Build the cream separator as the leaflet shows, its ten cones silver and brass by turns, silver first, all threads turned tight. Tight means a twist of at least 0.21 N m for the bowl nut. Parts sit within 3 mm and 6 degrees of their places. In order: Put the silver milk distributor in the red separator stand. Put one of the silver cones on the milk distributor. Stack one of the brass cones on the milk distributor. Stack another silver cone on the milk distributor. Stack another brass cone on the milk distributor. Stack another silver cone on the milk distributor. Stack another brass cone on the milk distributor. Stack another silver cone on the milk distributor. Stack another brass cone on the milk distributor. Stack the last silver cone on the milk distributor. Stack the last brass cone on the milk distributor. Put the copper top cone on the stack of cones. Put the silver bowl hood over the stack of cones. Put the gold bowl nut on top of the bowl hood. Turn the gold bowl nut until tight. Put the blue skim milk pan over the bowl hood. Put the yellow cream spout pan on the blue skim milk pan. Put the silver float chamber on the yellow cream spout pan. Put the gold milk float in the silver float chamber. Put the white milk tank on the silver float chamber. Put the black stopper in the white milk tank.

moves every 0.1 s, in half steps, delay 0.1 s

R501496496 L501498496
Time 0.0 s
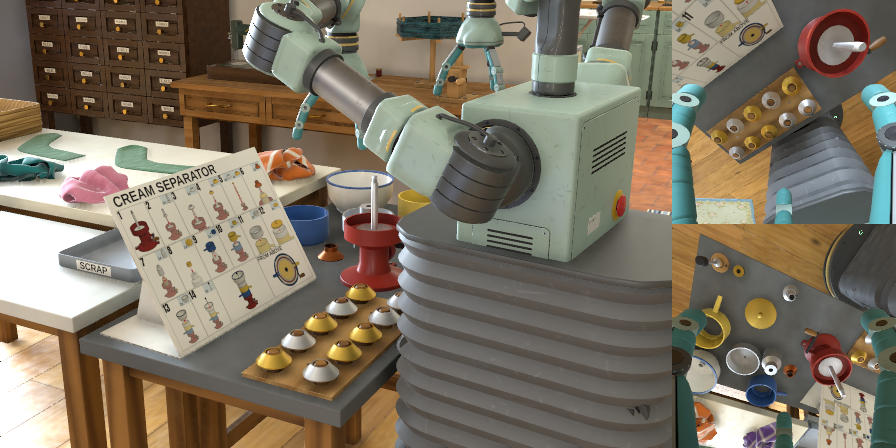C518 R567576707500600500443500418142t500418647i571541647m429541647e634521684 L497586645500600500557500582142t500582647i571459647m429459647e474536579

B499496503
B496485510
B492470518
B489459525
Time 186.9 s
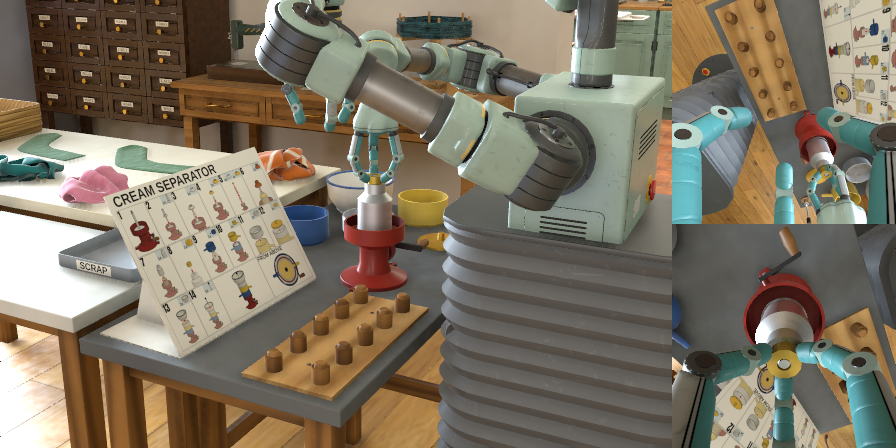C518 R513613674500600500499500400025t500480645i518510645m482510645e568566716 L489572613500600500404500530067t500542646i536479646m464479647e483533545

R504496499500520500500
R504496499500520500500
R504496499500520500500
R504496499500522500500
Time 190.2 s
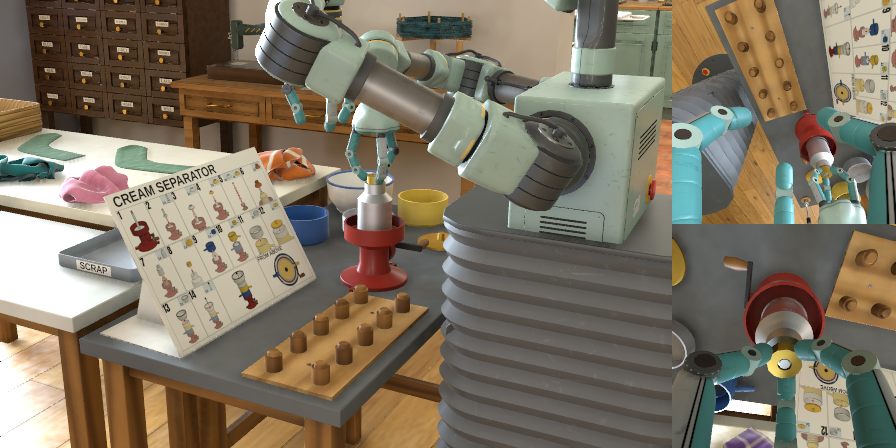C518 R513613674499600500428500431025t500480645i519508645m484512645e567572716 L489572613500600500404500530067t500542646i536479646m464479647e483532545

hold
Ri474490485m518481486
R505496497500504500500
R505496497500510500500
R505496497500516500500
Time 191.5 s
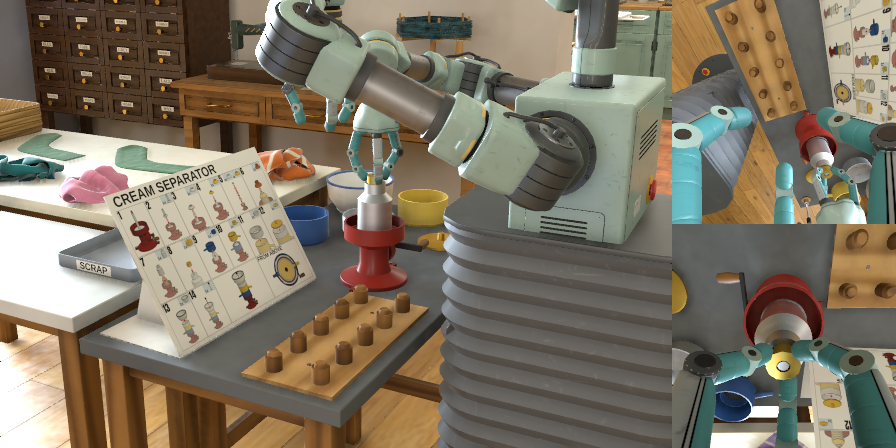C518 R513613673500600500413500450024t500480645i518506645m483514645e566573716 L489572613500600500404500530067t500542646i536479646m464479647e483533545

Ri473499486m516473485
hold
Ri473500486m515472484
Rt500514493i480496490m515479488
Rt500505498i493500497m505493497
Rt500499500i501500500m499500500
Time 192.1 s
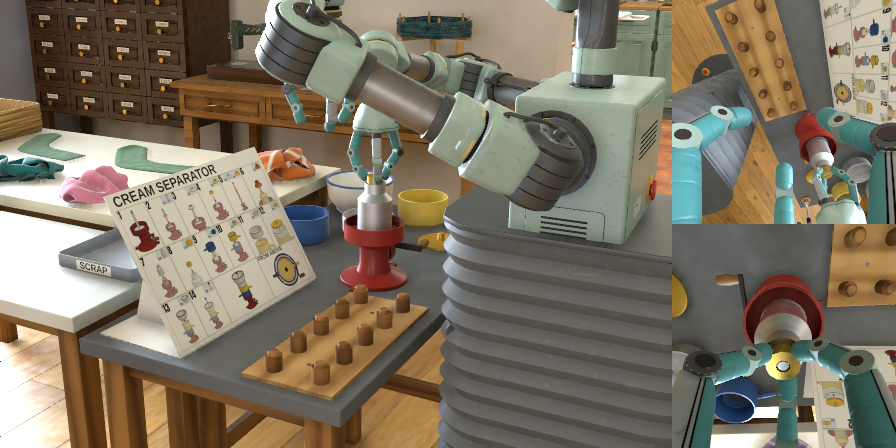C518 R513613674500600500413500451025t500480645i518506645m484515645e566573716 L489572613500600500404500530067t500542646i536479646m464479647e483533546

Rt500498500i501502500m498501500
R502496501t500497500i502502500m496500500
Rt500496500m497500500
Rt500498500m497500500
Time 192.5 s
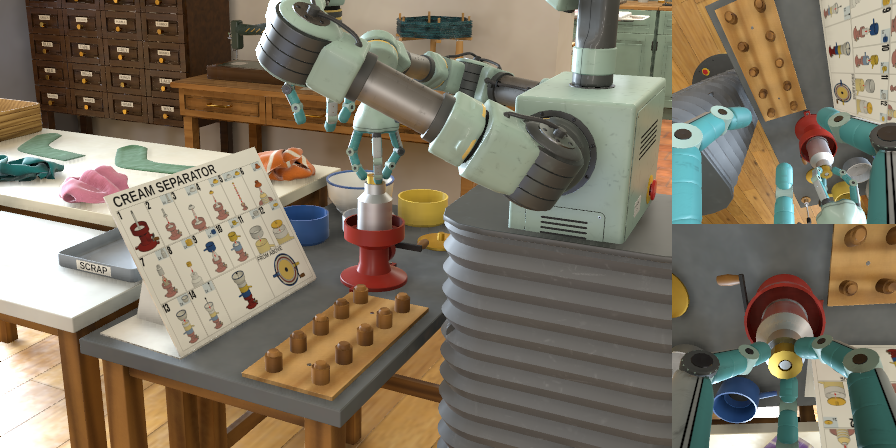C518 R513613674500600500412500452032t500476645i522508645m480516646e566573716 L489572613500600500405500530067t500542646i536479646m464479647e483533546

Ri500501499m499501500
R501498498500498500500
R501498498500492500500
R502496499500482500500
R502496499500456500500
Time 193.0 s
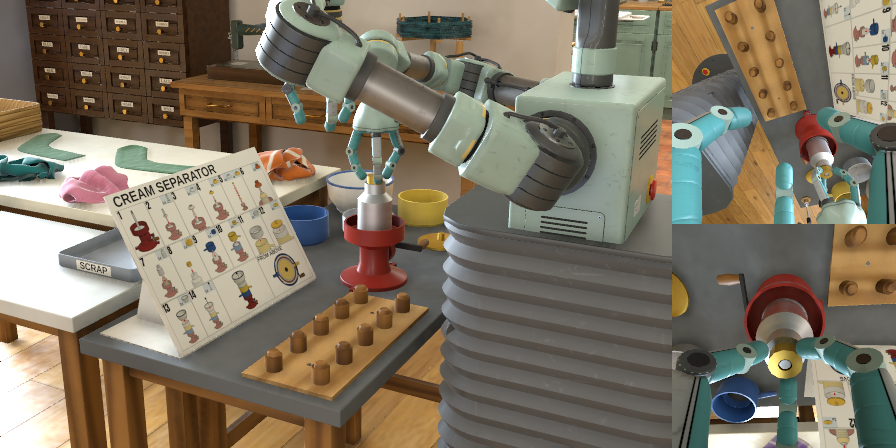C518 R513613674500600500414500450034t500475645i522508645m479517646e566573716 L489572613500600500404500530067t500542646i536479646m464479647e483533546

R502496499500428500500
R502498499500408500500i501501501m499499500
R502498499500400500500t500498501i502503502m498498501
R502498499500400500500t500497501i502504502m497498501
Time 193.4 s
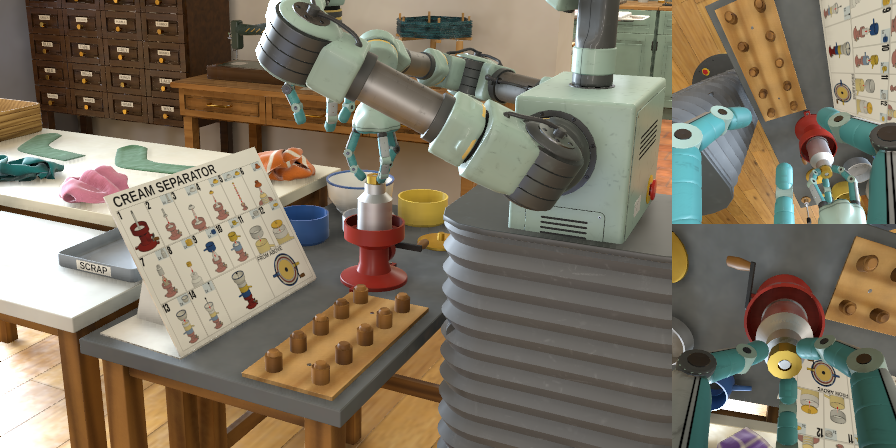C518 R513613674500600500442500419034t500475645i522509645m479516646e567569716 L489572613500600500404500530067t500542646i536479646m464479647e483533546

R502498499500404500500t500497501i502504501
R501498498500432500500m498499500
Ri501502500
R501496498t500499500
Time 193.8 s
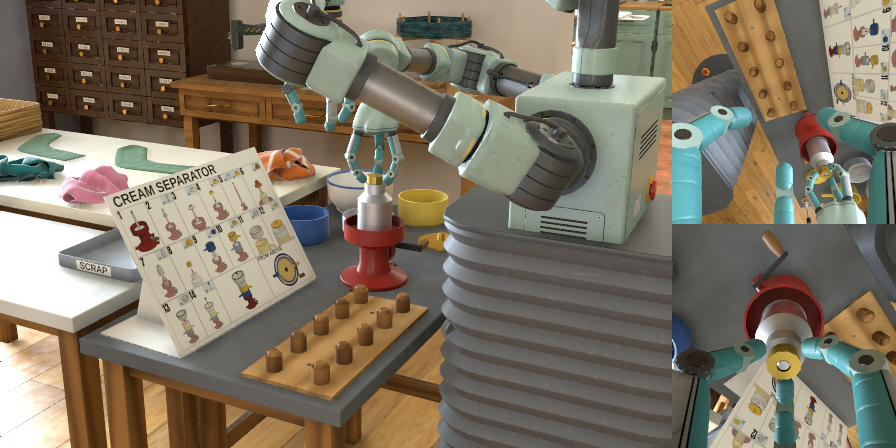C518 R513613674500600500488500401039t500473646i524513646m476515647e568566716 L489572613500600500404500530067t500542646i536479646m464479647e483533546

hold
hold
R502498499
Rt500508500i493496500m507496500
Rt500511500i490495500m510494500
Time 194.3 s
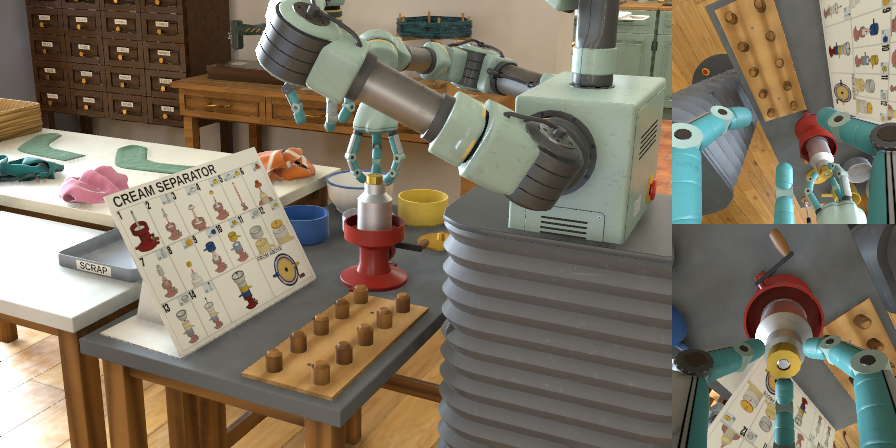C518 R513613674500600500490500400038t500473646i524513646m477514647e568566716 L489572613500600500404500530067t500542646i536479646m464479647e483533546

Rt500511500i490495500m510494500
Rt500500499i498499499m502498499
Rt500507496i490494494m512493493
Rt500515491i481489487m521488486
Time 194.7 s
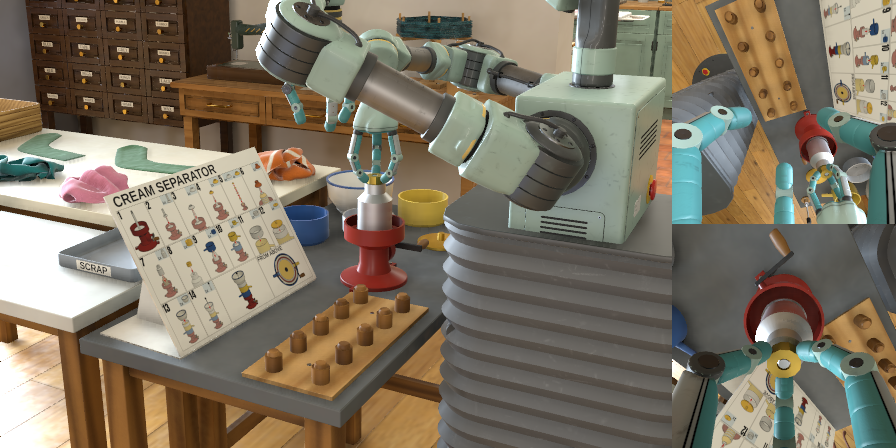C518 R513613674500600500490500400027t500478646i518510646m481511647e568566716 L489572613500600500404500530067t500542646i536479646m464479647e483533546

R502498499500504500500t500514493i484491490m518489489
R502496499500510500500t500513494i485491491
R502496499500516500500
R502496499500520500500
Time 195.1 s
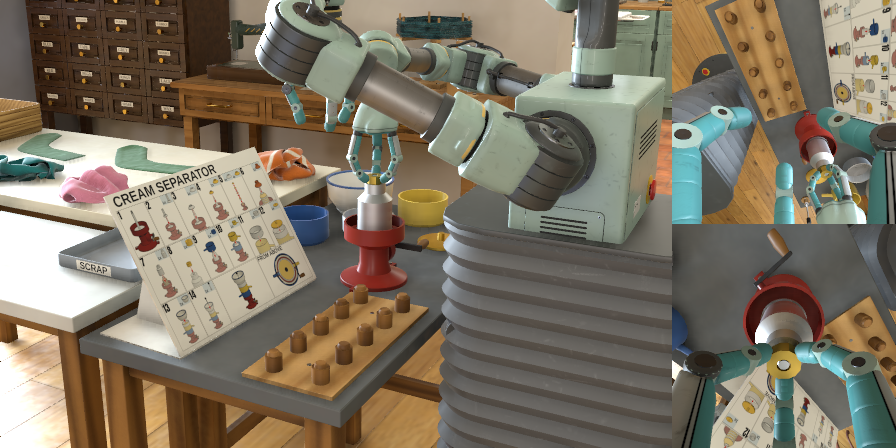C518 R513613674500600500486500401025t500479645i518509645m482511646e568567716 L489572613500600500404500530067t500542646i536479646m464479647e483533546

R502496499500520500500i484492492
R504496499500522500500t500514493i481491490m518487489
R504494499500522500500t500516492i478491488m520485487
R504494499500522500500t500518491i475490486m521483485
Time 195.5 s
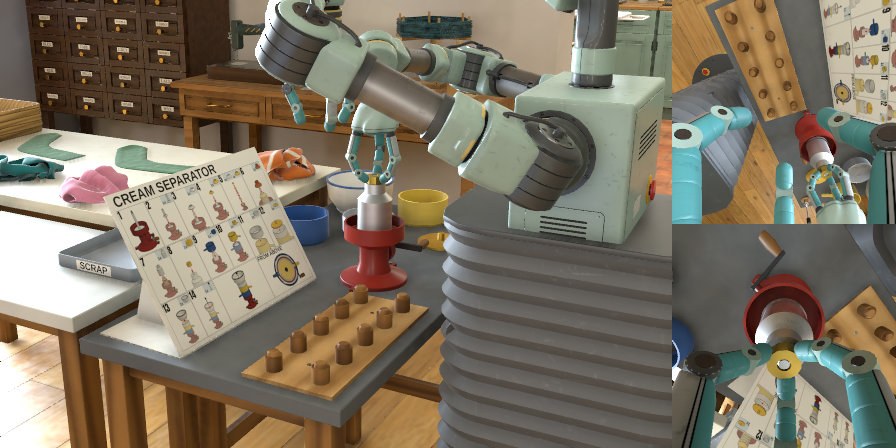C518 R513613674500600500474500404025t500480645i519508645m483513646e567567716 L489572613500600500404500530067t500542646i536479646m464479647e483533545

R504494499500522500500m521482485
R503496497500522500500i475491486m520481485
R503496497500518500500m520480485
R505494497500512500500i474493486m519479485
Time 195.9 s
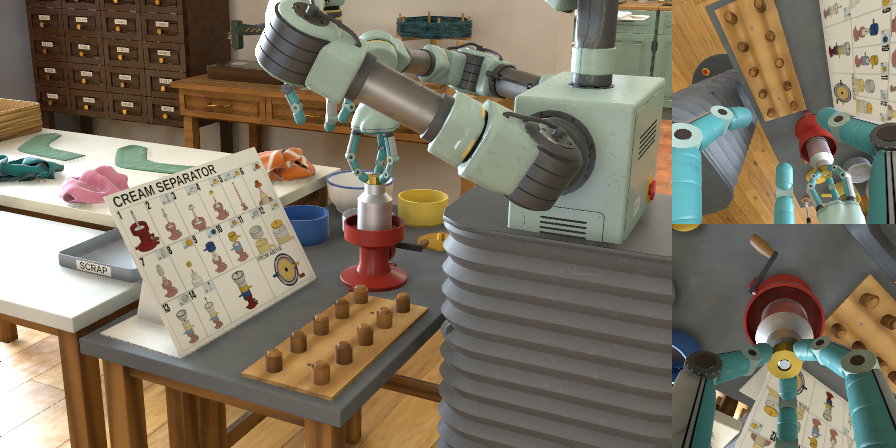C518 R513613674500600500463500407025t500480645i520507645m485514645e567568716 L489572613500600500404500530067t500542646i536479646m464479647e483532545

hold
Ri473495486m518478485
hold
R502494499i474496486m518476485
Rt500514494i482493491m517484489
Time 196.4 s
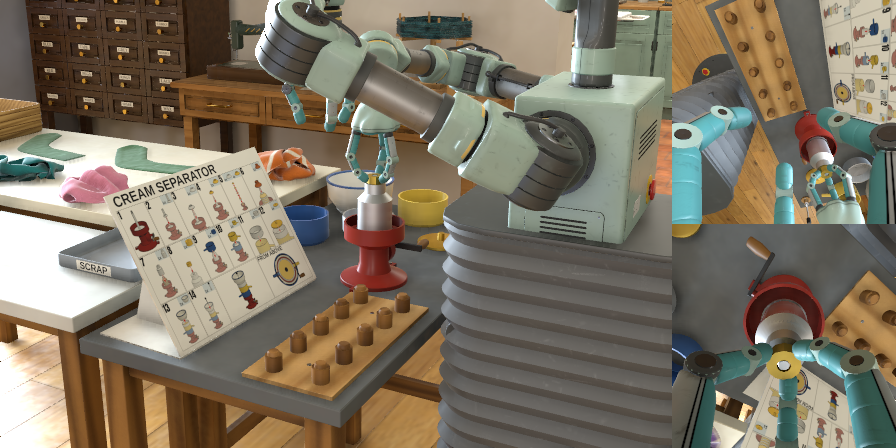C518 R513613674500600500461500408025t500480645i518506645m484514646e567568716 L489572613500600500404500530067t500542646i536479646m464479647e483532545

Rt500505498i493499497m506493497
Rt500499500i501500500m500501500
Rt500498500i502502500m499501500
R502496499t500497500i503502500m498501500
Rt500496500i503502500m497501500
Rt500497500m497501499
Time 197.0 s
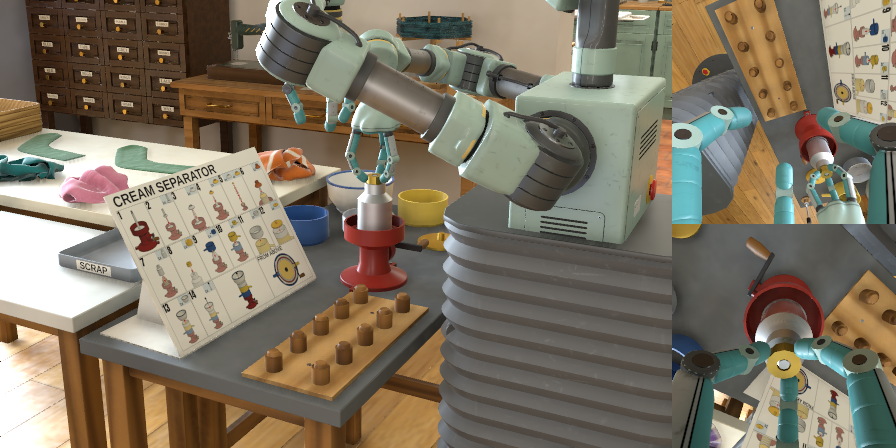C518 R513613674500600500460500408031t500476646i521508645m482516646e567568716 L489572613500600500404500530067t500542646i536479646m464479647e483533546

Ri502502500m497500500
Rt500499500i502503500m497499500
Rt500498501i501504501m497498501
Ri501504501m497498501
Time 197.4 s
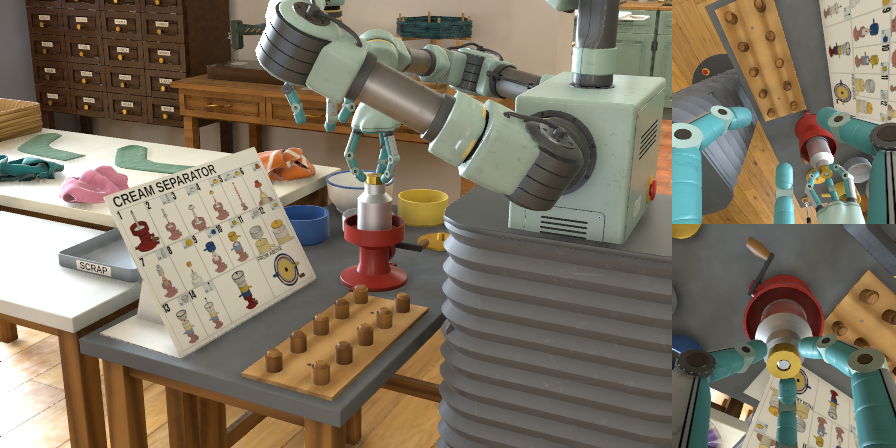C518 R513613674500600500460500408037t500474646i524511646m478516646e567568716 L489572613500600500404500530067t500542646i536479646m464479647e483533546

R502498499500494500500
R501498498500484500500t500499500
R501498498500462500500m499500500
R501498498499446502500m499500500
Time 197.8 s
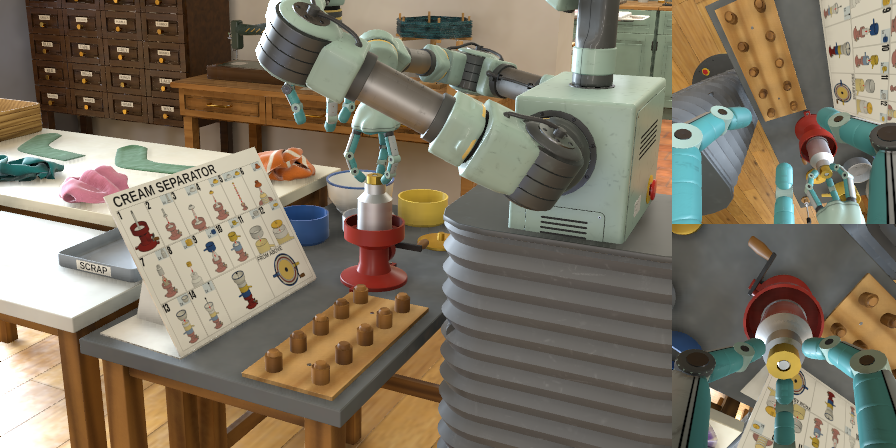C518 R513613674500600500469500405040t500472647i524513646m476514647e567567716 L489572613500600500404500530067t500542646i536479646m464479647e483533546

R502498499499454502500
R502496499500474500500
hold
hold
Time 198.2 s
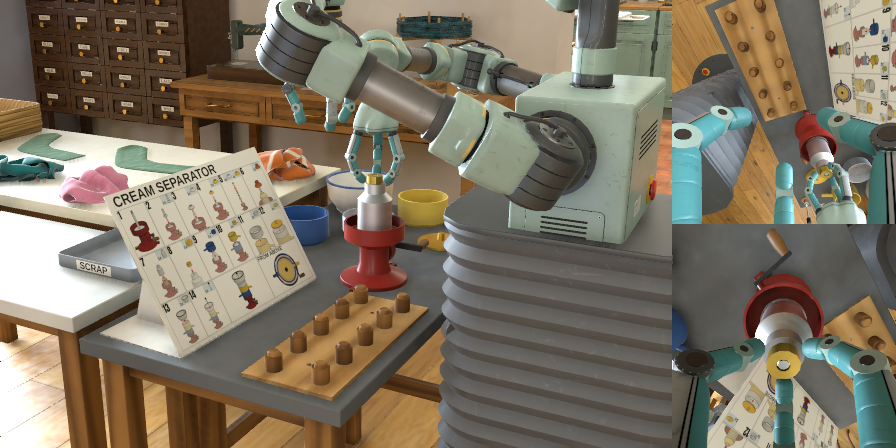C518 R513613674500600500489500401040t500472647i524514646m475514647e568566716 L489572613500600500404500530067t500542646i536479646m464479647e483533546

hold
Rt500504500i497499500m504497500
Rt500512500i490495500m511494500
Rt500512500m511494500
Rm507496500
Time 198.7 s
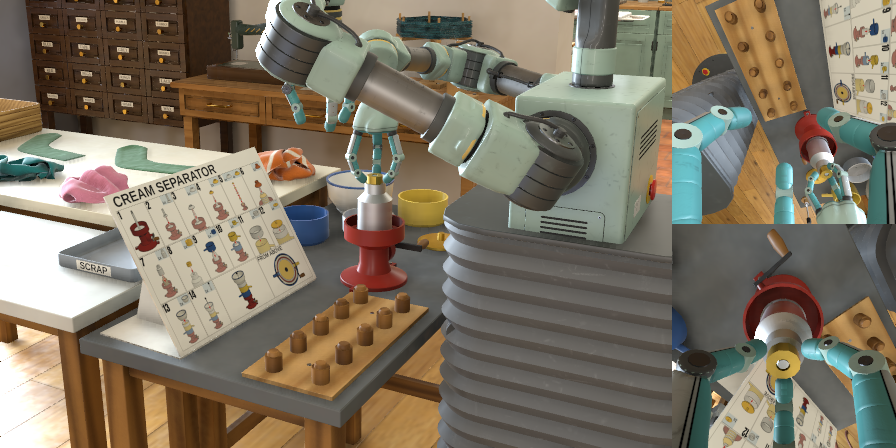C518 R513613674500600500489500401029t500478647i520511647m480512647e568566716 L489572613500600500404500530067t500542646i536479646m464479647e483533546

R502498499t500506496i493496495m510494494
Rt500514491i483490488m520488486
Rt500522486i474485481m529483478
R502496499500506500500t500516492i482489489m521487487
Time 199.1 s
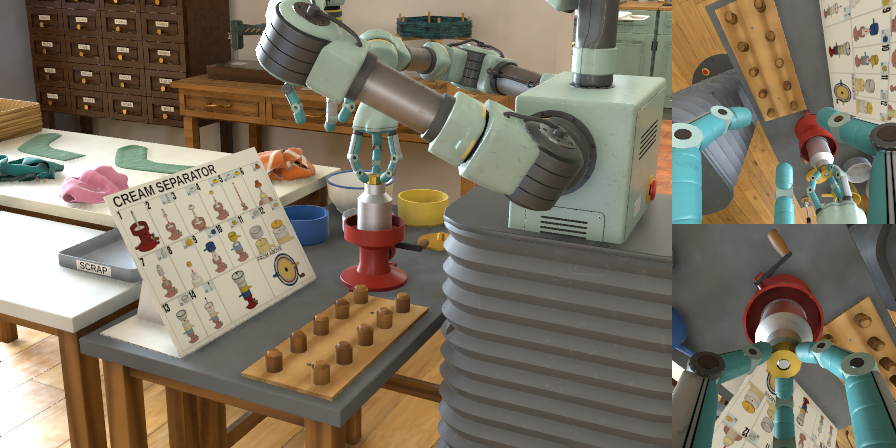C518 R513613674501600500489500401025t500479646i517510645m482511646e568566716 L489572613500600500404500530067t500542646i536479646m464479647e483533546

R502496499499514502500t500514493i484490491m519488489
R502494499499518502500
R502496499502520501500i483491491
R502496499500520500500t500515493i481491490m520486488
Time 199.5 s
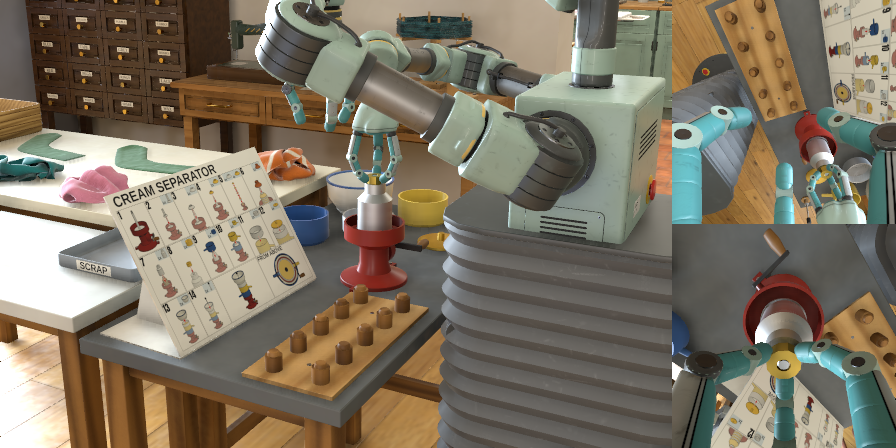C518 R513613674500600500481500402025t500479646i518509645m483512646e568567716 L489572613500600500404500530067t500542646i536479646m464479647e483533545

R502496499500522500500t500518491i478490487m522484485
R504496499500522500500t500520490i475489485m524482483
R504494499500522500500t500521489i473489484m524481482
R504494499500522500500i473490484m523479482e493512496
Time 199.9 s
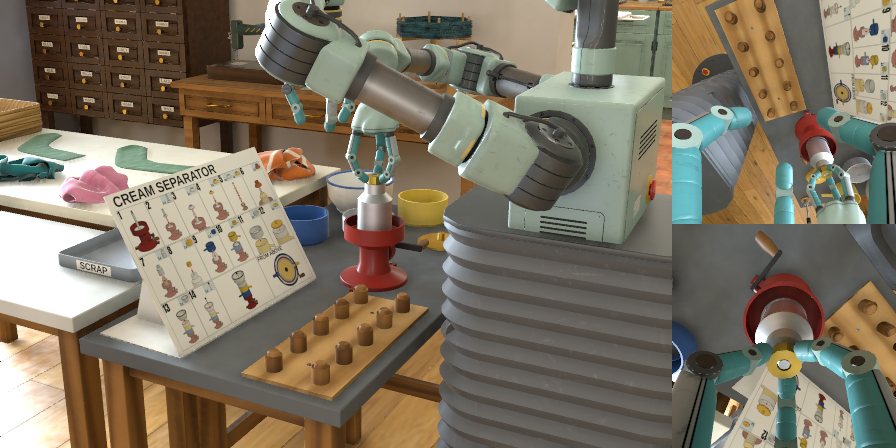C518 R513613674500600500469500405025t500480646i519508645m484513646e567568716 L489572613500600500404500530067t500542646i536479646m464479647e483533545

R504496499500522500500
R505496497500516500500i472492484m522477482
hold
Ri471493484m521476482
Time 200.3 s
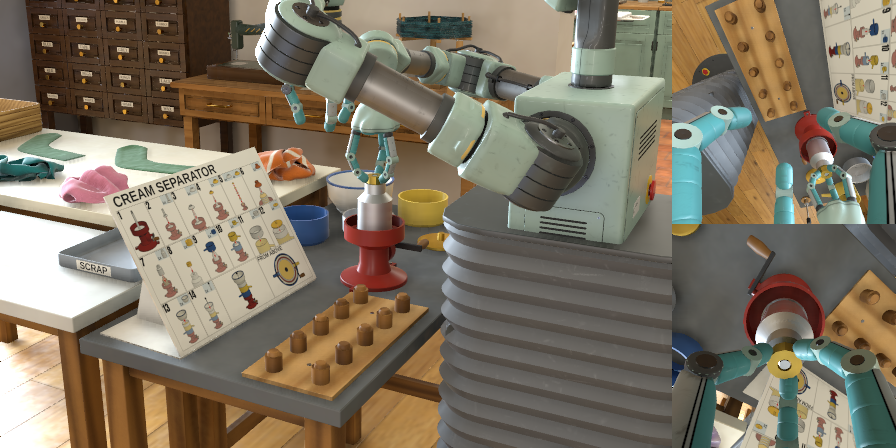C518 R513613674500600500460500408025t500480646i519507645m485514646e567569716 L489572613500600500404500530067t500542646i536479646m464479647e483533545

R502494499
Ri472495485m521474482
hold
Rt500511495i486496493m513488492
Rt500499500i500499500m501500500
Rt500498500i502501500m499501500
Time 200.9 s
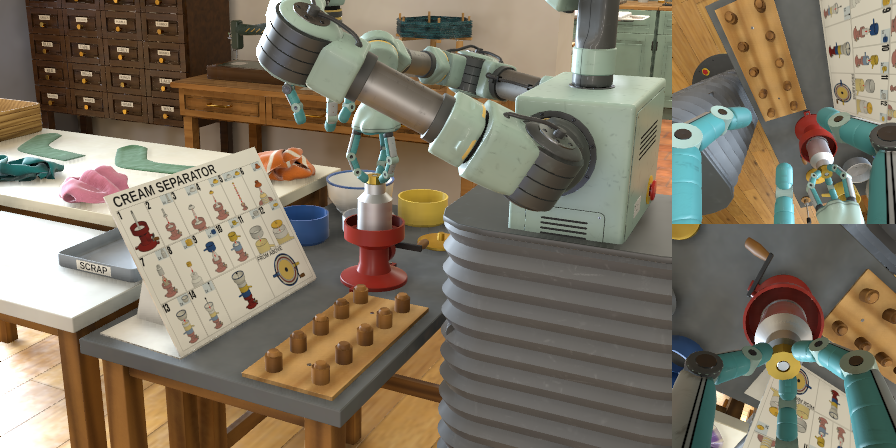C518 R513613674500600500459500409026t500479646i519506645m483515646e567569716 L489572613500600500404500530067t500542646i536479646m464479647e483533546

Rt500497500i502501500m498501500
Rt500497500i502502500m497501500
Rt500496500i503504500m495500500
Rt500496501i504505501m495499500
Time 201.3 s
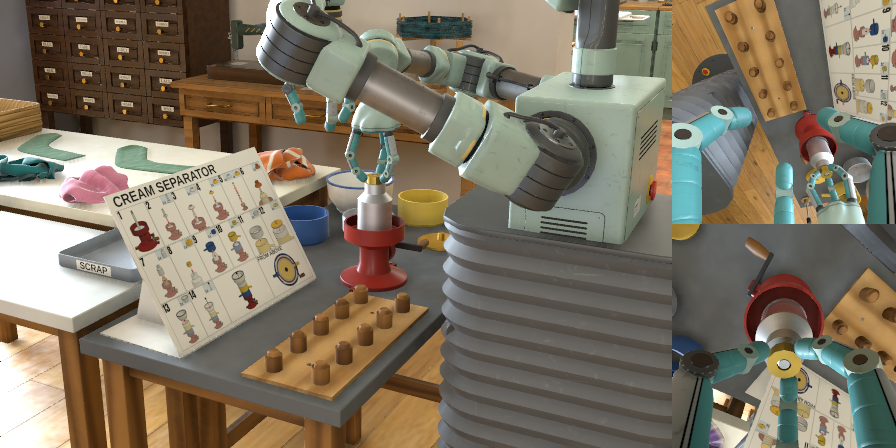C518 R513613674500600500459500409033t500475646i522509646m480516647e567569716 L489572613500600500404500530067t500542646i536479646m464479647e483533546

Ri503505501
Rm497499500
Rt500499500m498499500
R502498499500496500500t500499500i500501500
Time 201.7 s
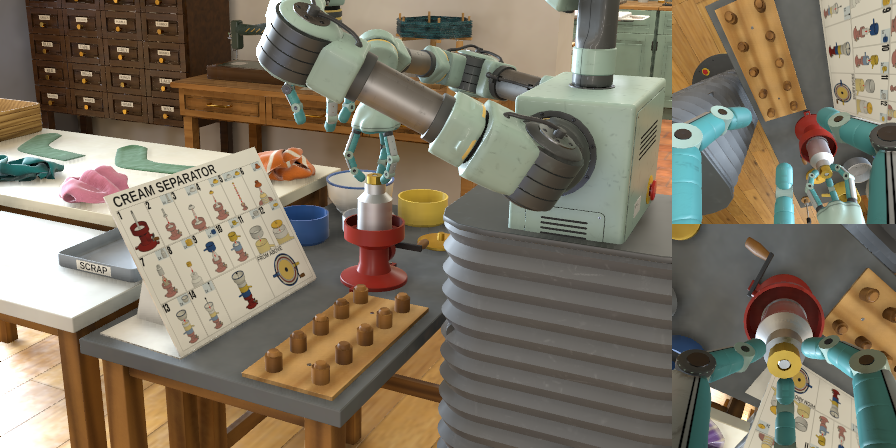C518 R513613674500600500459500409040t500473647i524513646m476515647e567569716 L489572613500600500404500530067t500542646i536479646m464479647e483533546

R502498499500490500500
R502498499500480500500
R502498499500470500500
R502498499500470500500
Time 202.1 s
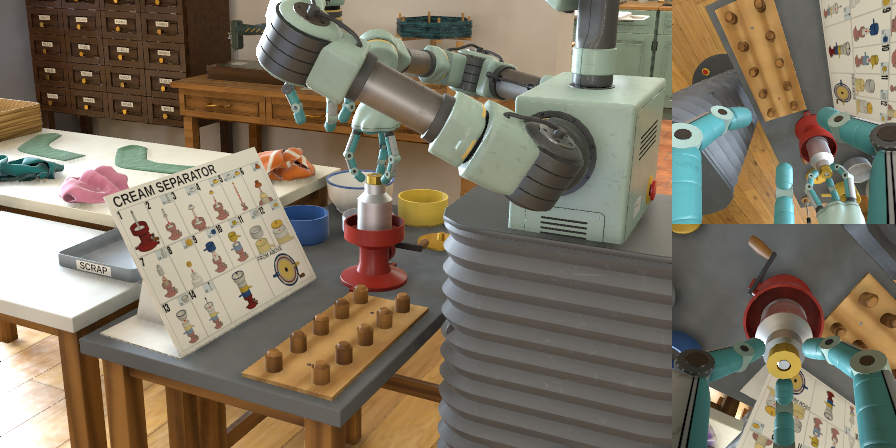C518 R513613674500600500468500405040t500472647i524514646m475515647e567568716 L489572613500600500404500530067t500542646i536479646m464479647e483533546

hold
hold
hold
hold
